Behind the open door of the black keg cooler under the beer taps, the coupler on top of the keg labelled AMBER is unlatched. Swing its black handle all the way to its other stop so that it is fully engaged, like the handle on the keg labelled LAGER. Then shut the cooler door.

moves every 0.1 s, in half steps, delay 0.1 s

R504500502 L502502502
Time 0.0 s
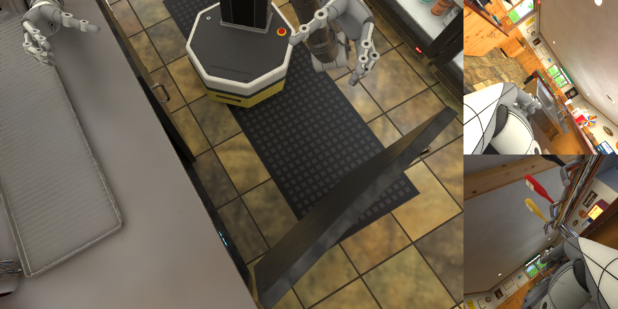C573 R411624352589498454457458420104t509490633i525612635m507613635r489613631e338640470 L536609327443498418418497557104t509510633i525388635m507387635r489387631e566695389

L492514496500504496500
R506500504 L478534490498508488500
L462558483498514478500
L448574477496518472500e525540544
L440584473496520468500e529538546
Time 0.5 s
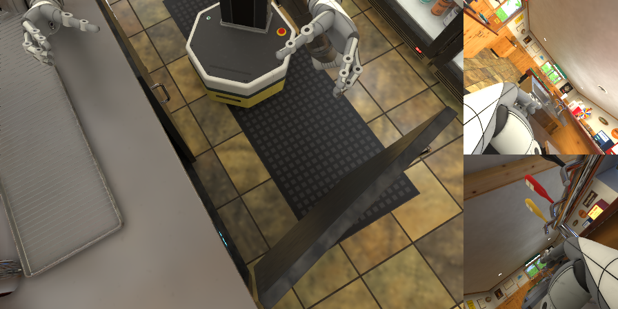C573 R411624352589498454457458420104t509490633i525612635m507613635r489613631e338640470 L529617324437504422423507563104t509510633i525388635m507387635r489387631e568699393

L436588473496522468500e527530542
L436586473496522468500e522522534
L434588473494520466500e518516526
L434588473494520466500e516510518
L436588475494520466500e514504512
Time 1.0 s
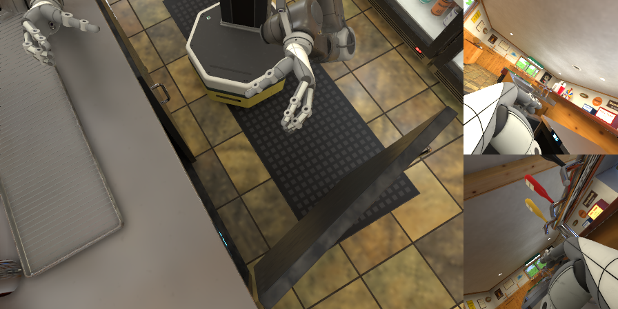C573 R411624352589497454457458420104t509490633i525612635m507613635r489613631e338639470 L510640317428522434441532574104t509510633i525388635m506387635r489387631e575707404

L438588475496520466500
L436588477494520466500
L436588477494520466500
L436588477494520466500e500488486
L436588477494520466500e496484480
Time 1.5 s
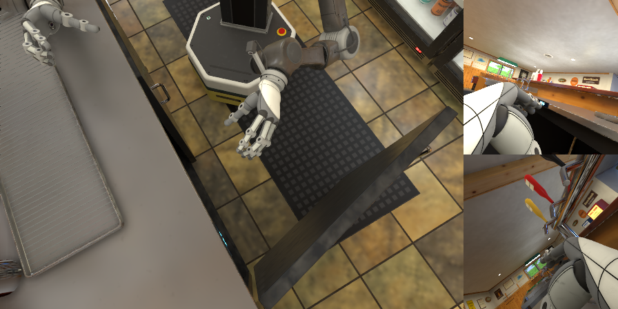C573 R411624352588498453457458420104t509490633i525612635m507613635r489613631e338639470 L493664310427541445468550580104t509510633i525388635m506387635r489387631e578708406

L436588479492520466500e488484476
L436588479492518466500e480486474
L438588479492518466500e474486470
L438590481492518466500e468486470
L438590481492518466500e462484469
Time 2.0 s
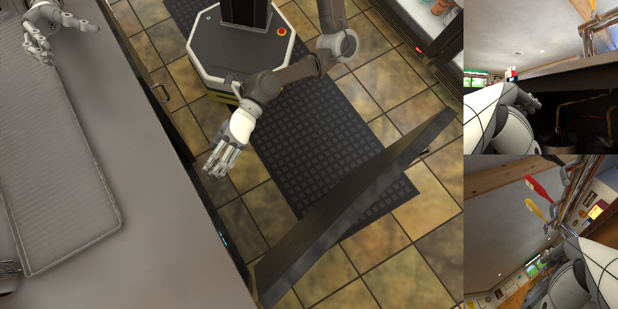C573 R411624352588498453457458420104t509490633i525612635m507613635r489613631e338639470 L475688305435559453499562579104t509510633i525388635m506387635r489387631e575705401

L444578483492516470500e460484471
L454564487494512476500e462488475
L472540492496508484500
L488516498
hold
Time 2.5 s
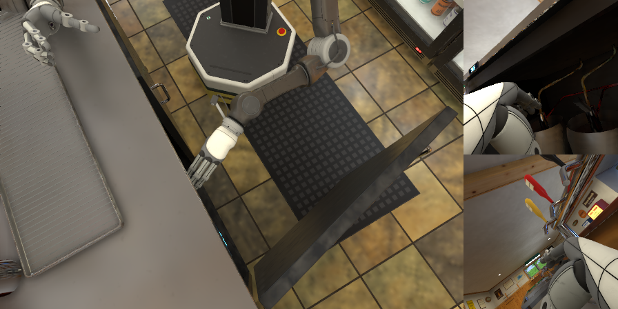C573 R411624352589497454457458420104t509490633i525612635m507613635r489613631e338640470 L464705301444570456521564574104t509510633i525388635m506387635r489387631e567702396

L502500502
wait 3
L504502502
hold
hold
L498500500
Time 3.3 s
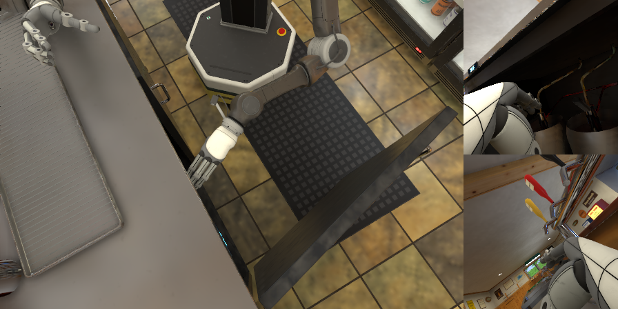C573 R411624352589498454457458420104t509490633i525612635m507613635r489613631e338639470 L464705302444570456521564574104t509510633i525388635m506387635r489387631e567702396

L476502490494506498500
L448502479488514494500
L422504469484520490500
L405502463480524488500
L397502459478524488500
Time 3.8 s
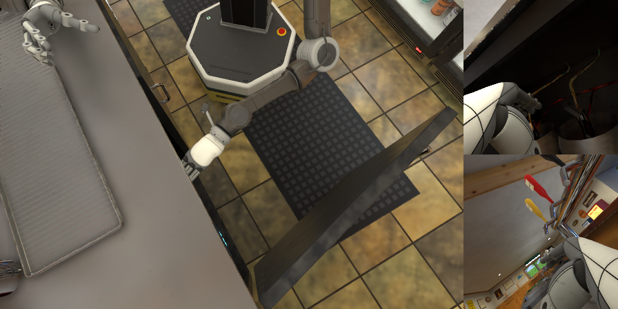C573 R411624352588498453457458420104t509490633i525612635m507613635r489613631e338639470 L451706296442569456533569565104t509510633i525388635m506387635r489387631e558700392

L399502459478524490500
L409510463482522490500
L426520471486518492500
L456536485490512494500
L486548498496504496500
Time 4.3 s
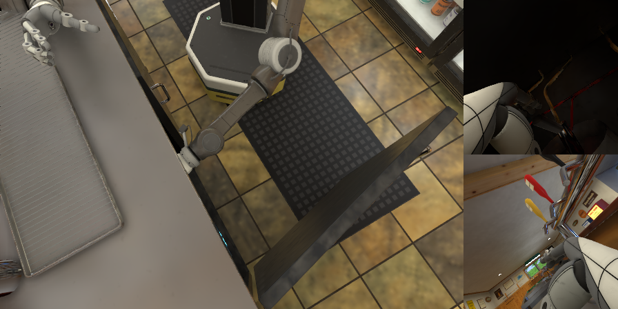C573 R411624352589497454457458420104t509490633i525612635m507613635r489613631e338640470 L427709287440567457550574545104t509510633i525388635m506387635r489387631e528692386

R506500502 L512550508502500496500
L524546516506500494500
L524542514506500494500
L516538510504500494500m500503501
L512536508
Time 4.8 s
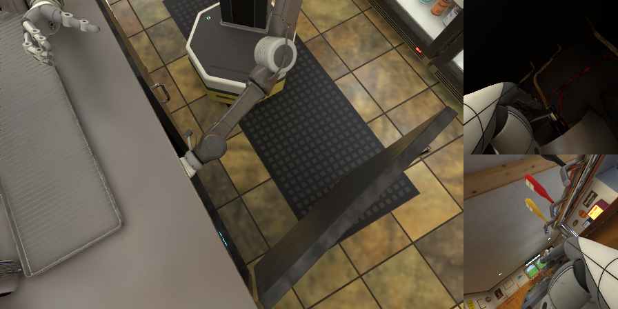C573 R411624352589498454457458420104t509490633i525612635m507613635r489613631e338640470 L430721288442571459554571546104t509510633i525388635m507385635r489387631e525694388

L510534506502500496500m500504501
L506522504
Lm500507501
Lm500509501
Lm499510502
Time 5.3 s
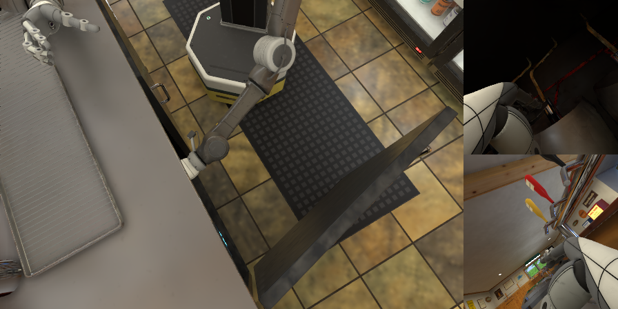C573 R411624352589497454457458420104t509490633i525612635m507613635r489613631e338640470 L431726289443572459555570546104t509510633i525387635m507382634r489386631e524695390

L504502502m499511502
L508480506m499512502
L518458512i499501500m500513502
L544452525500504500500m500510501
L567460543498508500500m500498500
L587482555498512500500m500493500
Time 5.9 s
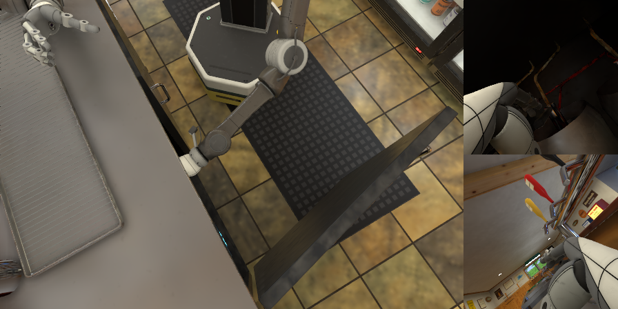C573 R411624352589497454457458420104t509490633i525612635m507613635r489613631e338640470 L436719291444572459556569546102t509510633i524388635m506395636r489387631e536695387

L595496559498514500500m500493499
L601504557498512502500
L603506555500508504500
L605508551502504506500
L605510547504500506500
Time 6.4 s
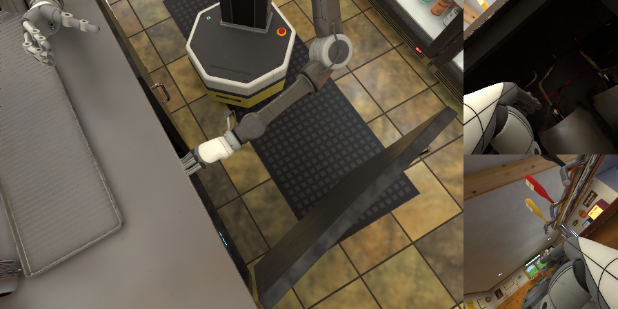C573 R411624352589498454457458420104t509490633i525612635m507613635r489613631e338639470 L460718306441571463559570540104t509510633i524388635m506388635r489387631e570697392

L605512545506496506500
L607514542506492508500
L609516540508488510500
L609518536510486512500
L609518534512482512500
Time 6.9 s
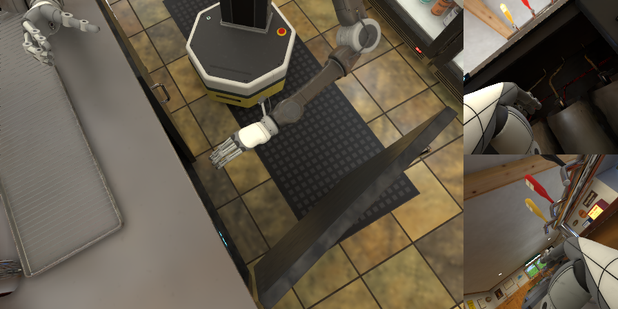C573 R411624352589497454457458420104t509490633i525612635m507613635r489613631e338639470 L488720317439570463553571547104t509510633i524388635m506387635r489387631e593702409

L610520532514478512500
L610520530516476514500
L610520530516476514500
L610520530514476514500
L610520530514476514500
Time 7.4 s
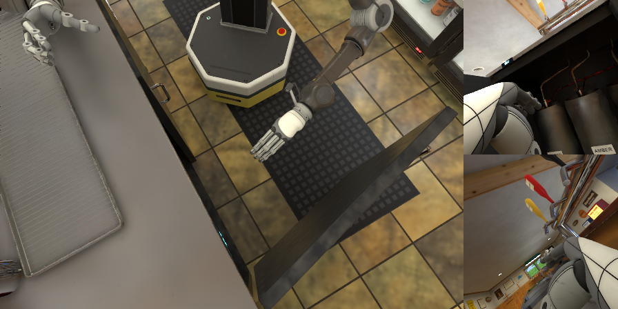C573 R411624352589497454457458420104t509490633i525612635m507613635r489613631e338639470 L516725326438568460534568565104t509510633i524388635m506387635r489387631e607706432

L610522530516474514500
L610520532516474514500
L610520532514474514500
L610520530514474514500
L612522530516474512500
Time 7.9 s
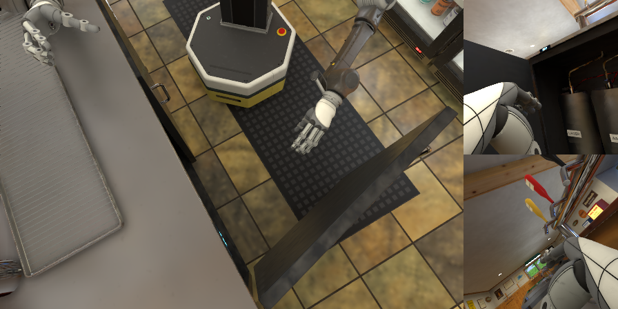C573 R411624352589497454457458420104t509490633i525612635m507613635r489613631e338639470 L544729334440567456510561579104t509510633i524388635m506387635r489387631e614707454

L612522530516474512500
L612520530514474514500
L610520530514474514500
L610520532516474512500
L612520532516476512500
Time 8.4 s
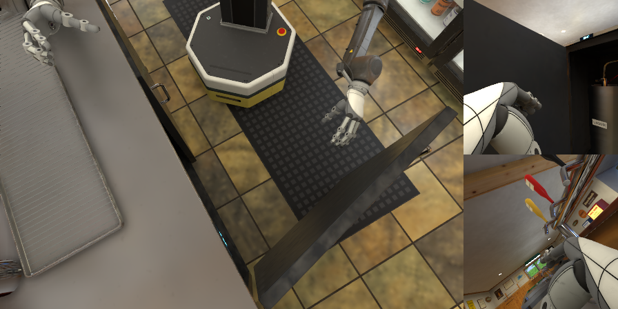C573 R411624352589497454457458420104t509490633i525612635m507613635r489613631e338639470 L573734342442566453485548586104t509510633i524388635m506387635r489387631e619703471

L612520532514476512500
L612522530514474512500
L612520524514474512500
L612520516514476512500
L608520492514478512500
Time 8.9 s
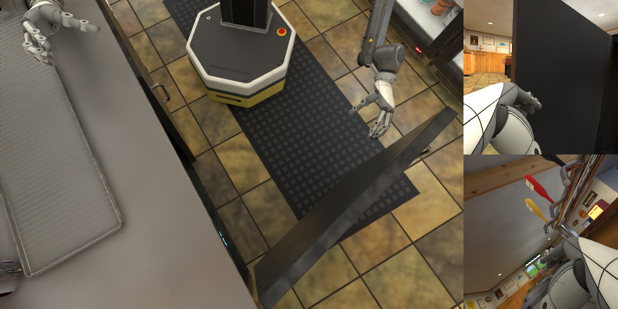C573 R411624352589497454457458420104t509490633i525612635m507613635r489613631e338639470 L602739349445567450461533586104t509510633i524388635m506387635r489387631e624696481

L600520465512480510500
L577514431510486506500
L553510411506490504500
L529506414
L513504432502496500500
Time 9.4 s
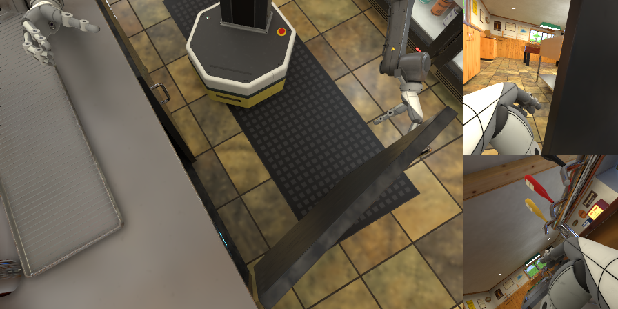C573 R411624352588498453457458420104t509490633i525612635m507613635r489613631e338639470 L624743337447567449447521582104t509510633i524388635m506387635r489387631e629689467

L505500462
hold
L502502500
hold
L498504498
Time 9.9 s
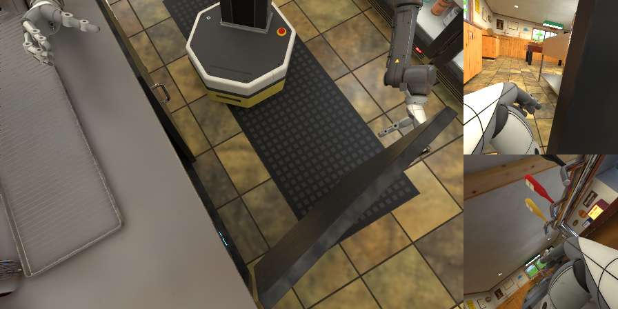C573 R411624352589497454457458420104t509490633i525612635m507613635r489613631e338639470 L626743328448568448445520581104t509510633i524388635m506387635r489387631e629688457

L478504486
L456502477498502498500
L440502489498506498500
L436504515498508498500
R504500504 L441504539496512498500
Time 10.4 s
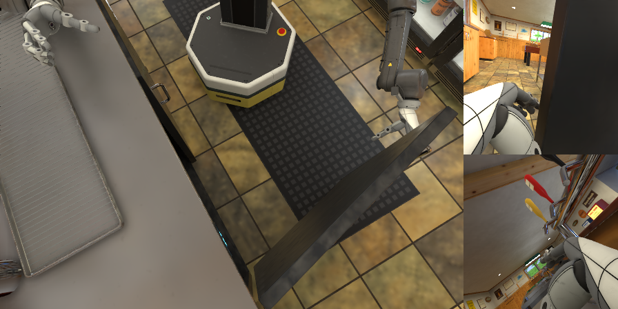C573 R411624352588498453457458420104t509490633i525612635m507613635r489613631e338639470 L617743325447568449447521582104t509510633i524388635m506387635r489387631e626692456

L445506555494516496500
L439506567492524494500i501501500
L433506575490530494500i501500500
L425506577490536492500i501501501
L419508577488538492500i500502501
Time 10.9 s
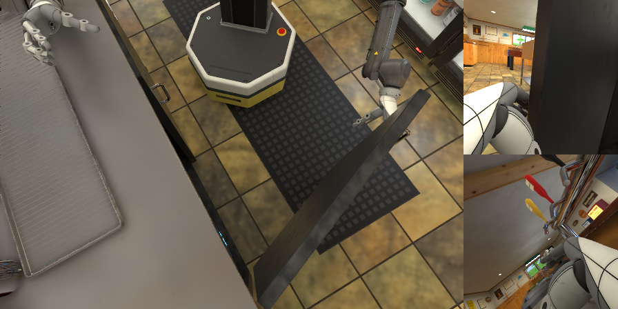C573 R411624352589497454457458420104t509490633i525612635m507613635r489613631e338639470 L601744340442568454463528588104t509510633i525388634m506387635r489387631e626695469

L415508571488538494500i500501500
L413508565486538494500
L407506557486538494500
L403508553488536496500i500501501
L399506545488534496500i501500500
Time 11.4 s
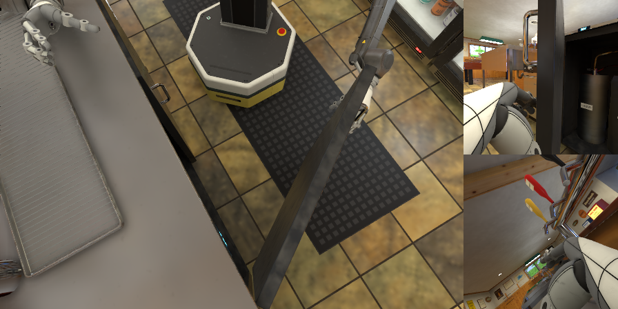C573 R411624352589497454457458420104t509490633i525612635m507613635r489613631e338639470 L577745358435568467496541591104t509510633i524388634m506387635r489387631e626693477

L395506538486534496500
L392506530486534496500e490518470
L392506524488532496500i500501501e487522460
L390504518488530498500i500500501
L390504510488528498500
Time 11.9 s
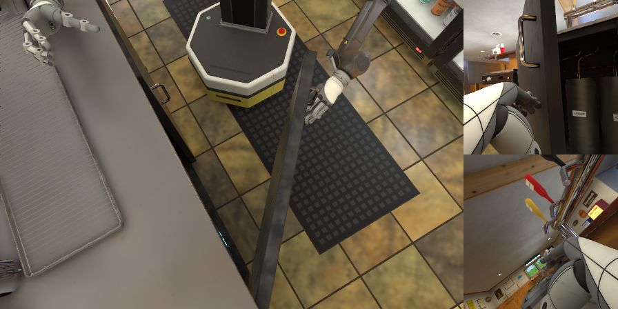C573 R411624352589497454457458420104t509490633i525612635m507613635r489613631e338639470 L549746368430568478524551583104t509510633i525387634m506387635r489387631e624697473

L388504502488528498500
L388504498490526498500
L388504492490524498500
L390502486490522498500
L392502480488522498500
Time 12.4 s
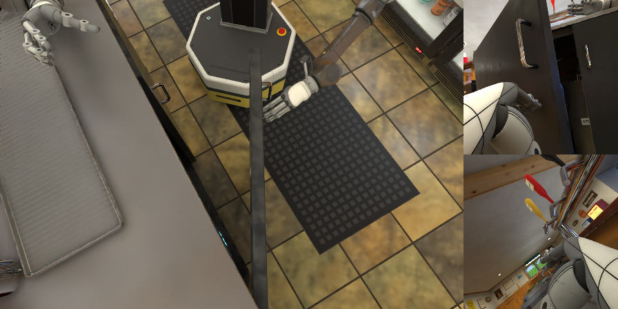C573 R411624352588498453457458420104t509490633i525612635m507613635r489613631e338639470 L519746369427568488543558569104t509510633i525390636m506387635r489387631e617705457

L392502476488520498500
L394502472490520498500
L392502468490518498500
L395502461490516498500
L397500459490516498500
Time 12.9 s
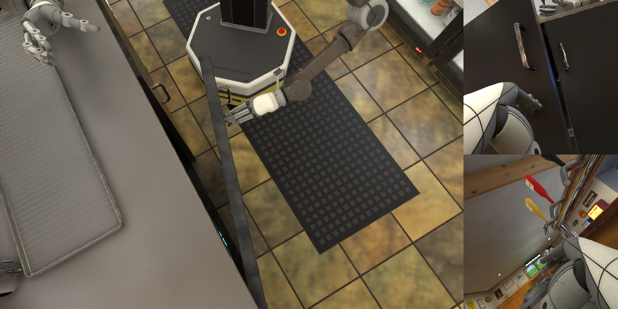C573 R411624352588498453457458420104t509490633i525612635m507613635r489613631e338640470 L490747363427568495555564554104t509510633i525390636m506387635r489387631e603711435

L409500459492514500500
L423500465494512500500i500497499
L440502469494508498500
L450500473494506498500
L456500475496506500500
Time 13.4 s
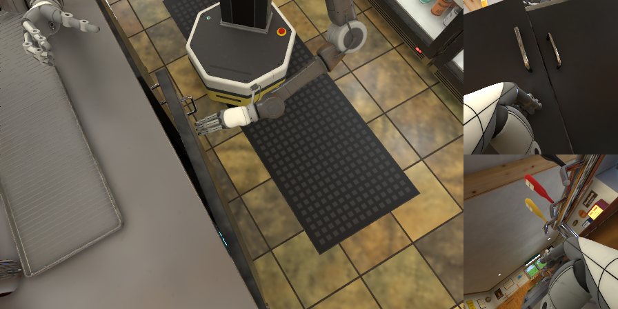C573 R411624352588498454457458420104t509490633i525612635m507613635r489613631e338640470 L467747353426568499561567542104t509510633i525389635m506387635r489387631e585712416

L460500479496506500500i500499500
L476500486
hold
hold
hold
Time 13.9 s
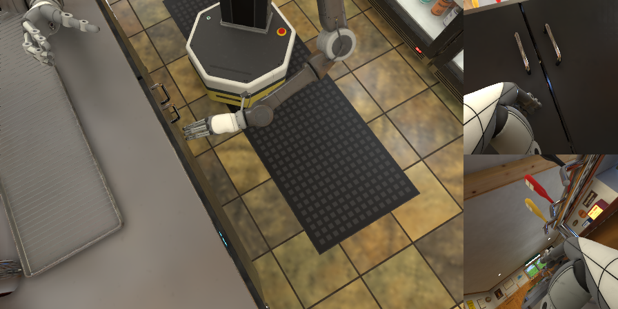C573 R411624352589497454457458420104t509490633i525612635m507613635r489613631e338640470 L458747349427568500563568538104t509510633i525388635m506387635r489387631e577711410

L522498518
L547494537
L567488555e565498545
L575486561
L569490557
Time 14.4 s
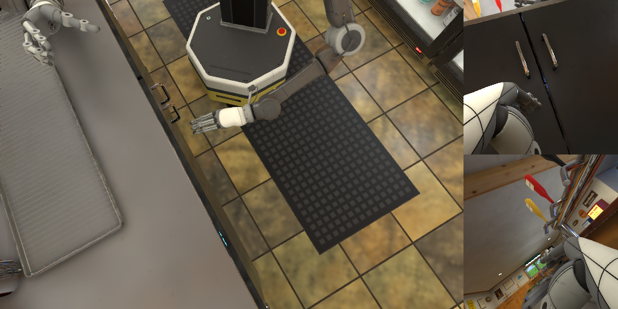C573 R411624352589497454457458420104t509490633i525612635m507613635r489613631e338639470 L467745356427568499563568538104t509510633i525388635m506387635r489387631e586711416

L553492543500502502500
L528496526
hold
hold
L502502500
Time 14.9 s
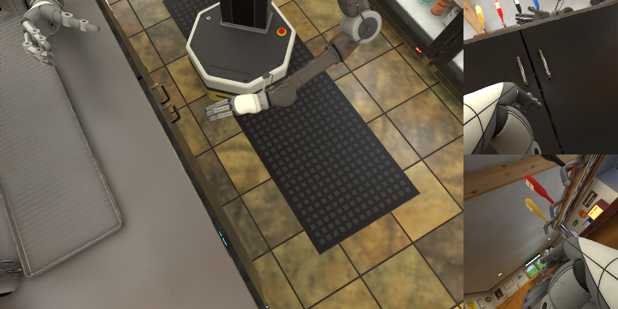C573 R411624352589497454457458420104t509490633i525612635m507613635r489613631e338639470 L478743365427568500563568538104t509510633i525388635m506387635r489387631e597710425

hold
hold
hold
hold
hold
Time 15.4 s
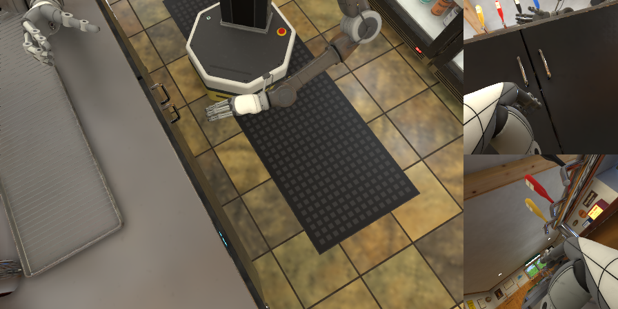C573 R411624352589497454457458420104t509490633i525612635m507613635r489613631e338639470 L478743365426568500563568538104t509510633i525388635m506387635r489387631e597709424

hold
hold
hold
hold
hold
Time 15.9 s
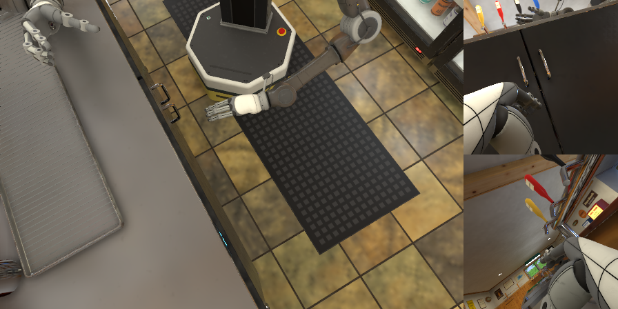C573 R411624352589497454457458420104t509490633i525612635m507613635r489613631e338639470 L478743365426568500563568538104t509510633i525388635m506387635r489387631e597709424

done
